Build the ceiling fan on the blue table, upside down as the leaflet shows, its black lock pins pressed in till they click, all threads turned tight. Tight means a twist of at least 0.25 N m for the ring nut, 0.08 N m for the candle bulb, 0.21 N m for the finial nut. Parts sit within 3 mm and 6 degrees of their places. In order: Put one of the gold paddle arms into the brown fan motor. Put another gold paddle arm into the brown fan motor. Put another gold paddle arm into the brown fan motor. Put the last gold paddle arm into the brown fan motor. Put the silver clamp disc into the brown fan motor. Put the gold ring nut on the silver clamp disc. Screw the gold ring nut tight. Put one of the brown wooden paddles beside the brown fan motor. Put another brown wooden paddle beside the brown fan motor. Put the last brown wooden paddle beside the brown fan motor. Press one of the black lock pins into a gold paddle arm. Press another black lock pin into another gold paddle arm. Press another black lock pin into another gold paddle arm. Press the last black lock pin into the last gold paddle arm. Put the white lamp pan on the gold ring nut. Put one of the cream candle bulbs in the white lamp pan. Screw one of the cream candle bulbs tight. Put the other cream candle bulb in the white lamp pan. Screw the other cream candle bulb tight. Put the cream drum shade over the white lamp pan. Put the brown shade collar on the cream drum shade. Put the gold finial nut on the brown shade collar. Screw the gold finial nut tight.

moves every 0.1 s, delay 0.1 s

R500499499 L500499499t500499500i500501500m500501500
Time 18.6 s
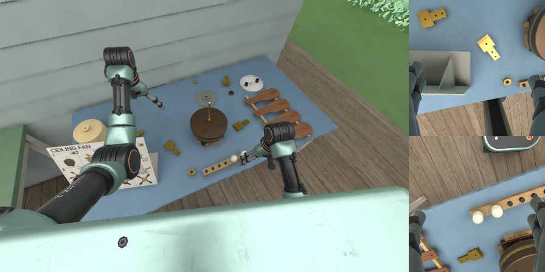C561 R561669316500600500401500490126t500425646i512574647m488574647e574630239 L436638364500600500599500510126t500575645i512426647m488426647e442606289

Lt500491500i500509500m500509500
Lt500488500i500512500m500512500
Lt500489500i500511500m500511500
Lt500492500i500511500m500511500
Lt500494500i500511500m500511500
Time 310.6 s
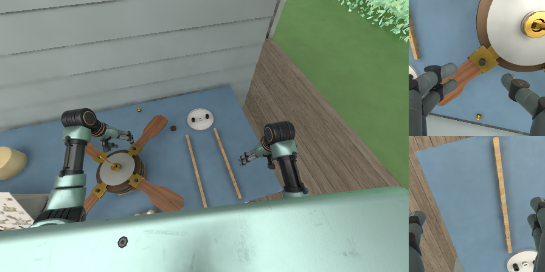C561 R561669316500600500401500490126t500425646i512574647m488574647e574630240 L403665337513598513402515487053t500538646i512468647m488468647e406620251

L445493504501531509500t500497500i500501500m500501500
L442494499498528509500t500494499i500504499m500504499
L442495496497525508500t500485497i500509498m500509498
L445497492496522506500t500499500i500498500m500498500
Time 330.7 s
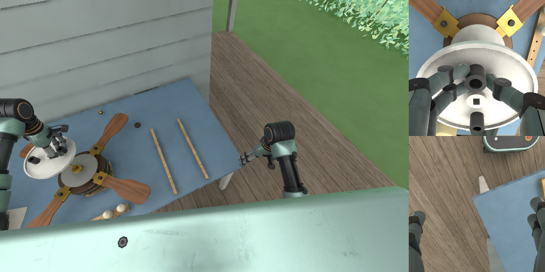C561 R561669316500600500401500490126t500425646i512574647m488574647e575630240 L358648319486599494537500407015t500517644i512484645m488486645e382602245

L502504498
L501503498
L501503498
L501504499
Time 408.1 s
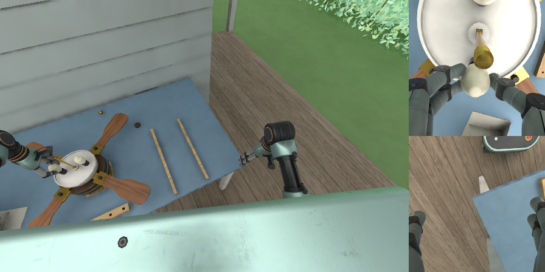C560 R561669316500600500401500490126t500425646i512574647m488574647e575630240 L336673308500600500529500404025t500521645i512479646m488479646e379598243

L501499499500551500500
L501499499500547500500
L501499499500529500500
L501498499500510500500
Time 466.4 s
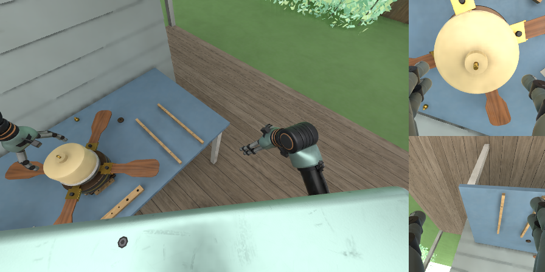C561 R555646330485587547429523433126t500425646i512574647m488574647e590625233 L349642315499600502466501406109t500563646i512437647m488437647e371588237

L501461499t500494500i500512500m500512500
L501466499t500495500i500512500m500512500
L502478498t500494500i500512500m500512500
L502489498t500494500i500512495m500512495
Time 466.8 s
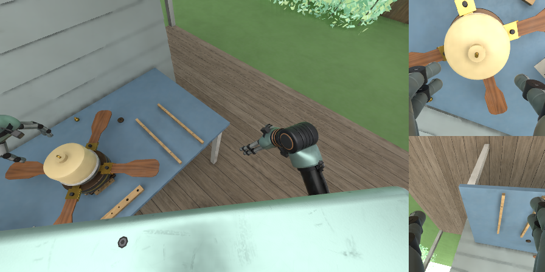C560 R555646330485587547429523433126t500425646i512574647m488574647e590625234 L349629315499600502466501406088t500555646i512451647m488451647e368581237

Lt500493500i500512491m500512491
Lt500492499i500512486m500511486
Lt500491496i500504493m500504493
Lt500491492i500503494m500503494
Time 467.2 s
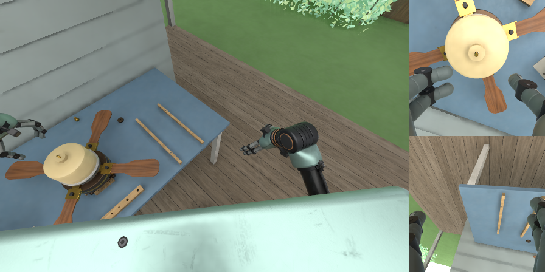C561 R555646330485587547429523433126t500425646i512574647m488574647e590625234 L349628315499600501466501406063t500546645i512466634m488466634e368580237

Lt500490489
Lt500495493i500501498m500501498
Lt500496495 B505500502
Lt500497496 B515501505
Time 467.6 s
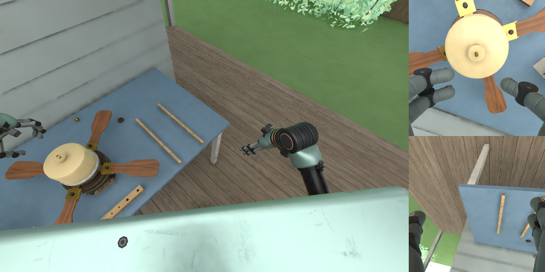C560 R555646331485587547429523433126t500425646i512574647m488574647e590625234 L349628315499600502466501406052t500536634i512467632m488467632e368580238

Lt500498501i500502499m500503499 B527501509
Lt500501501i500499500m500500501 B537501512
Lt500500499i500501500m500501500 B545502515
Lt500499497i500499501m500499501 B552502518
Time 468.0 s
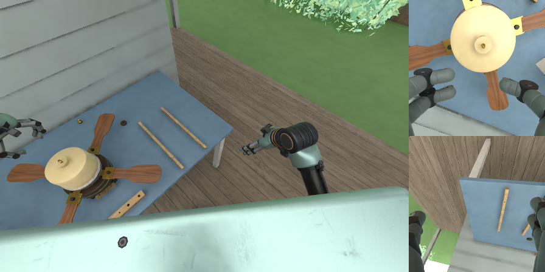C560 R555646331485587547429523434126t500425646i512574647m488574647e589625235 L349628315499600502466501406051t500535633i512467632m488468632e368581239

Lm500499500 B557502520
B560503521
B561503521
B561503521
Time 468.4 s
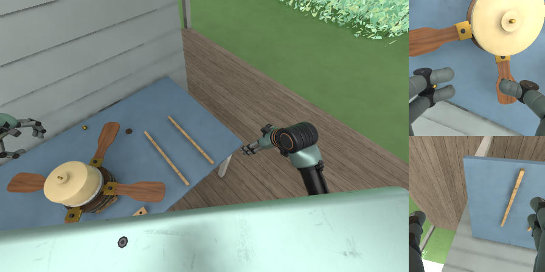C561 R555646330485587547429523433126t500425646i512574647m488574647e589625234 L349628315499600501466501406050t500534631i512467632m488467632e368580237

B559503520
B555503519
B548502516
B541501514
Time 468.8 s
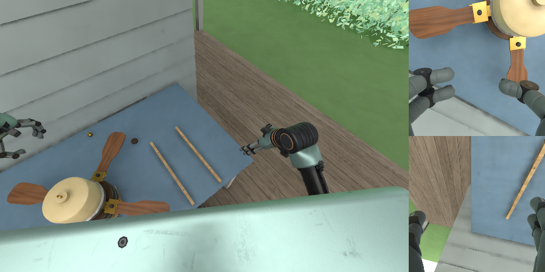C561 R556646330485587546429523433126t500425646i512574647m488574647e590625232 L349629314499600501466501406050t500534631i512467632m488467632e368580235

B531501511
B522501508
B511500504
hold
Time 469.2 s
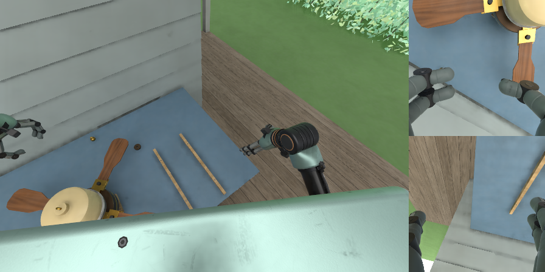C561 R556646329485587546429523433126t500425646i512574647m488574647e590624231 L349628314499600501466501406050t500534631i512467632m488467632e368579235

hold
hold
hold
hold
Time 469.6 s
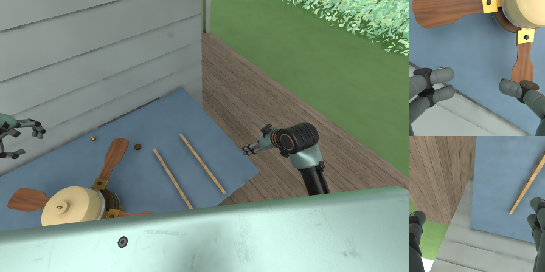C560 R555646331485587547429523433126t500425646i512574647m488574647e590625234 L349628315499600502466501406050t500534631i512467632m488467632e367580238

hold
hold
hold
hold
